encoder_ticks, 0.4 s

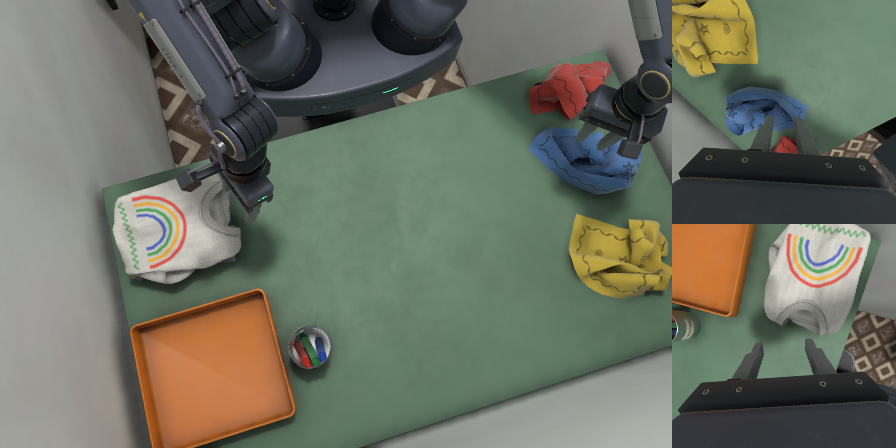R joints -5 9 -3 125 -46 51 102, 358 -287 162, 9 -25 -97, -94 -34 0, 60. L joints -16 24 -40 101 -5 53 -59, 428 351 160, 0 0 -100, -65 -76 0, 29. Torso joints 495. Base. Camera 653 -196 984, -24 7 -97, 29 96 0
1995,2153,2013,3472,1525,2627,3212,60,1864,2316,1588,3198,1995,2656,1377,29,495,0,0,2048

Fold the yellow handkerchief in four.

1995,2153,2013,3472,1526,2626,3212,60,1937,2392,1654,3124,2018,2647,1241,27,495,0,0,2048
